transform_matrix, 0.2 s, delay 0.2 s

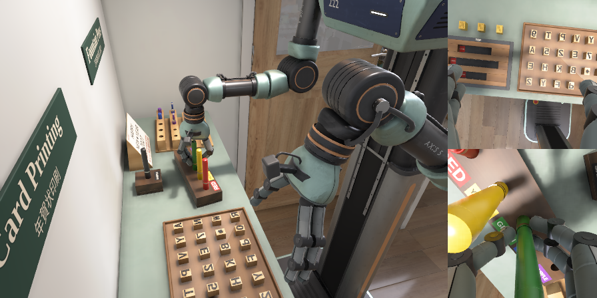R 429 -212 75, 2 -1 -100, 90 -43 2, 14, tips 0 -16 145, 12 16 146, -12 13 146. L 402 266 268, 37 0 -93, 0 -100 0, 126, tips 0 75 145, 12 -74 147, -12 -74 147. Base. Camera 567 527 625, -25 -79 -56, -95 30 0
right matrix: 0.429 0.903 0.018 0.429 0.903 -0.429 -0.010 -0.212 -0.001 0.021 -1.000 0.075; gripper: 0.014; thumb: 0.000 -0.016 0.145; index: 0.012 0.016 0.146; middle: -0.012 0.013 0.146
left matrix: 0.929 -0.002 0.371 0.402 -0.001 -1.000 -0.003 0.266 0.371 0.002 -0.929 0.268; gripper: 0.126; thumb: 0.000 0.075 0.145; index: 0.012 -0.074 0.147; middle: -0.012 -0.074 0.147
base: 0.000 0.000 0.000

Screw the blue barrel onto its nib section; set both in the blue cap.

right matrix: 0.429 0.903 0.017 0.429 0.903 -0.429 -0.010 -0.212 -0.002 0.020 -1.000 0.160; gripper: 0.023; thumb: 0.000 -0.020 0.145; index: 0.012 0.020 0.146; middle: -0.012 0.019 0.146
left matrix: 0.929 -0.002 0.371 0.402 -0.002 -1.000 -0.002 0.266 0.371 0.002 -0.929 0.268
